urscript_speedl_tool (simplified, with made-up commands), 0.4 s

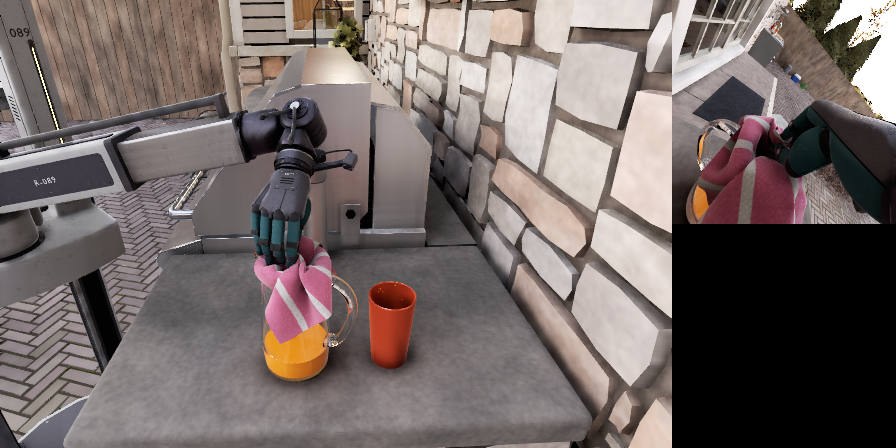R -75 342 545, -9 97 -23, -14 -24 -96, 0, tips 19 47 117, 21 60 122, 4 48 119, -13 55 121, -28 55 107. Camera 564, 0 46 89, 100 1 0

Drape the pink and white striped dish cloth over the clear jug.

speedl(in_tool([0.000, 0.000, 0.000, 0.00, 0.00, 0.00]), a=5)
rq_move(186)
set_thumb([-0.003, -0.027, 0.006])
set_index([0.001, 0.021, 0.004])
set_middle([0.000, 0.018, 0.002])
set_ring([0.000, 0.008, -0.002])
set_little([0.002, 0.018, 0.001])
